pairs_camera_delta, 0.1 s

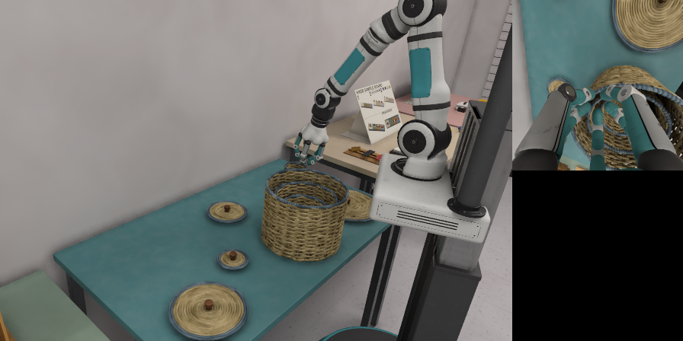R 186 -44 1526, -22 80 55, 11 59 -80, 23, tips 0 -20 146, 19 -6 147, 11 16 147, -11 16 146, -18 -6 146. Base. Camera 1621, 7 -90 -43

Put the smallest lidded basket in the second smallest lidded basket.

position x=+2 y=-23 z=+49 rotation rx=+2.9 ry=+3.7 rz=+4.4 grip=+1 thumb thumb_x=+0 thumb_y=+1 thumb_z=+0 index index_x=+0 index_y=+0 index_z=+0 middle middle_x=+1 middle_y=+0 middle_z=+0 ring ring_x=+0 ring_y=+0 ring_z=+0 little little_x=+0 little_y=+0 little_z=+0
